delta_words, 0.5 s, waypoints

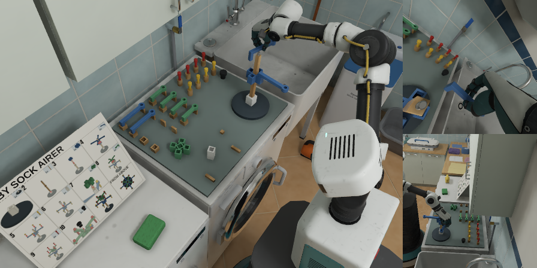R 233 815 1073, 13 99 10, -63 1 77, 10, tips 16 34 124, 23 59 125, 7 57 125, -10 43 56, -22 42 51. Base. Camera 1901, 0 79 62, 100 0 0

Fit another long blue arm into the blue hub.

R right 21 up 15 near 53 tipaway 2 ccw 10 close 10t499511497i500495498m499493497r500500500l500500500 B500500500
